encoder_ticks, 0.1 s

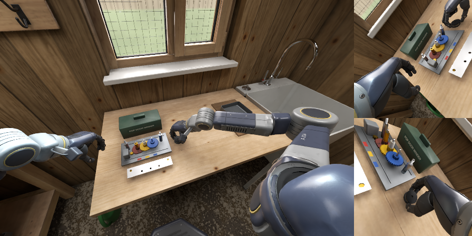R joints 58 85 -104 107 64 -44 28, 485 -157 14, 0 1 -100, 85 53 1, 37, tips 15 22 124, 24 73 126, 6 74 125, -10 43 57, -22 41 51. L joints 68 85 -81 117 76 -65 22, 449 192 115, 0 0 -100, -88 47 0, 36, tips 15 -22 124, 24 -72 125, 6 -72 125, -10 -40 66, -22 -39 59. Torso joints 519. Base. Head -18 43. Camera 111 -25 545, 69 -23 -69, -31 -95 0
2703,3013,870,3267,2780,1547,2363,37,15,22,124,24,73,126,6,74,125,-10,43,57,-22,41,51,2823,3013,1122,3382,2911,1307,2300,36,15,-22,124,24,-72,125,6,-72,125,-10,-40,66,-22,-39,59,519,0,0,2048,1841,2543

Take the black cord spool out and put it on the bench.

2704,3032,893,3276,2808,1530,2360,58,15,9,124,23,86,125,6,80,126,-10,41,63,-21,39,57,2824,3013,1122,3382,2911,1307,2300,36,15,-21,124,24,-72,125,6,-72,125,-10,-40,66,-21,-39,59,519,0,0,2048,1841,2543
